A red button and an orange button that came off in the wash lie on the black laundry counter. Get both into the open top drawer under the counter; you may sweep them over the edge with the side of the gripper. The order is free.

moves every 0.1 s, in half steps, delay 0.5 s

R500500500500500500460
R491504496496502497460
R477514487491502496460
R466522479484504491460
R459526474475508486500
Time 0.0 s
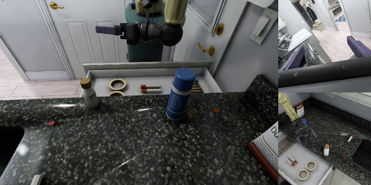C544 R470549383407507537537529588110e531473392

R456528473470510482500
R455530474467508481500
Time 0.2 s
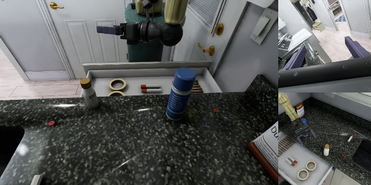C544 R469549383407507537537529588088e531473392

R454530473467508481500
R454528473467508481500
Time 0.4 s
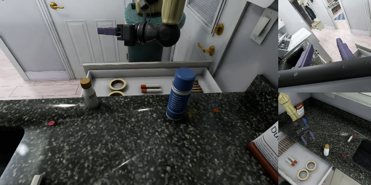C544 R465552380408513538540533586038e528473391

R455528472467508481500
R455528472467508481500
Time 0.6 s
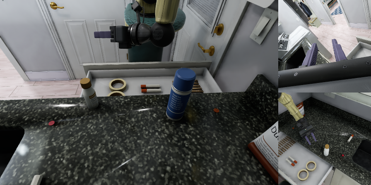C544 R461555377411523540546539580037e524473390

R455528470467508481500
R455530470470508482500
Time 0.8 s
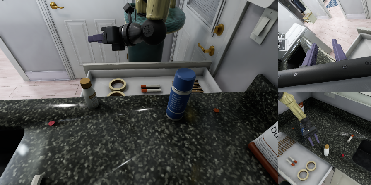C544 R456558374414533539551546573037e519472391

R456530469470510482500
R456528469467510481500
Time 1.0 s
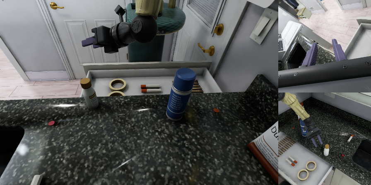C544 R452560372417541538555549567037e517471391

R456528469467508481500
R457528471467508481500
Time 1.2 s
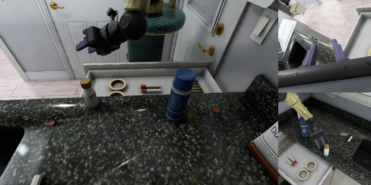C544 R447564369422551535561553559037e512470392

R458530468467508481500
R458530468467508481500
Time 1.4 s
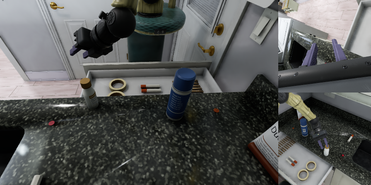C544 R442567366426560531566555551037e507470392

R459530465468508483500
R460530458467510481500
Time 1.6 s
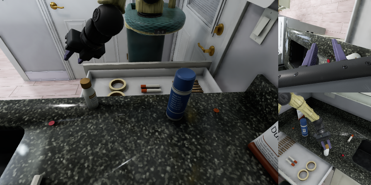C544 R436571361433570525573556539037e499471393

R462534454467510481500
R463534452467508481500
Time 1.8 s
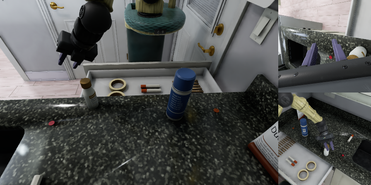C544 R432575358439578518578555529037e494471394

R469536451467508481500
R472536451467508481500
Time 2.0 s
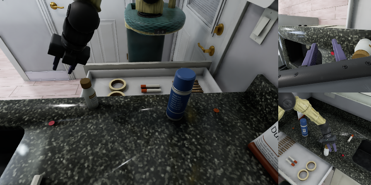C544 R427578354445583510583552520037e488473395

R476538454468508483500
R480540458468510483500
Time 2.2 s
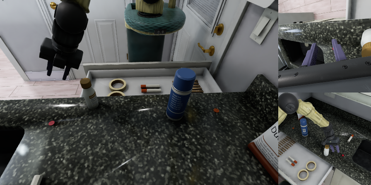C544 R424581350450587504586549513037e484474395

R487542462467510481500
R487544464467508481500
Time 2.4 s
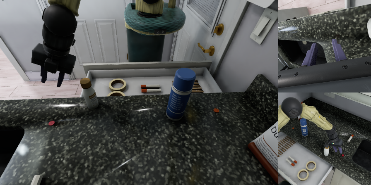C544 R420585343458590493590543502037e475479397

R489546467467508481500
R495548469466508482500
